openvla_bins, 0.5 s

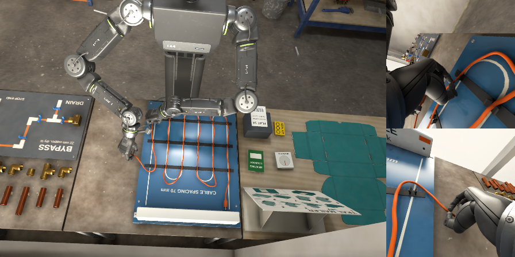R -268 124 1170, 13 57 81, -53 73 -43, 0, tips 15 30 91, 16 44 92, 5 38 53, -8 35 47, -18 35 43. L -191 -28 1248, -14 60 79, 95 30 -6, 0, tips 14 -31 91, 16 -44 92, 5 -38 53, -8 -35 48, -18 -35 43. Base. Camera 1137, 9 -45 -89

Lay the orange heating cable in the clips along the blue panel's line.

109 136 97 140 78 62 1 128 128 128 128 128 128 128 128 128 128 128 128 128 128 128 131 116 124 132 123 117 0 128 131 130 128 124 130 128 128 129 128 127 128 128 127 129 128 128 128
